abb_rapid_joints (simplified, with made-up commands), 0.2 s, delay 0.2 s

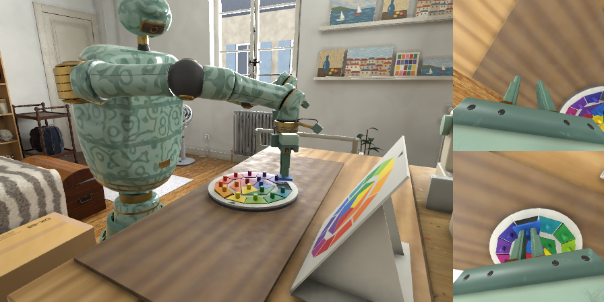R joints 104 -6 -110 50 133 -92 55, 584 33 872, 0 -1 -100, 45 -89 1, 11. L joints 71 54 -53 104 125 -133 -64, 499 311 907, 0 0 -100, 40 -92 0, 32. Torso joints 254. Base. Camera 782 -724 1143, -44 86 -26, 89 46 -1
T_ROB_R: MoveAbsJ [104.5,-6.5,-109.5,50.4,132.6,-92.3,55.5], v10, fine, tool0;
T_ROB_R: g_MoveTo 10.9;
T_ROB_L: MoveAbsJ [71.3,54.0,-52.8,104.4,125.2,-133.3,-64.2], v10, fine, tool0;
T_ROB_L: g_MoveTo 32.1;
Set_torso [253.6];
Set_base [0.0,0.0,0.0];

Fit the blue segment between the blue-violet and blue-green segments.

T_ROB_R: MoveAbsJ [103.9,-6.6,-109.6,50.1,132.1,-91.8,55.2], v20, fine, tool0;
T_ROB_R: g_MoveTo 0.0;
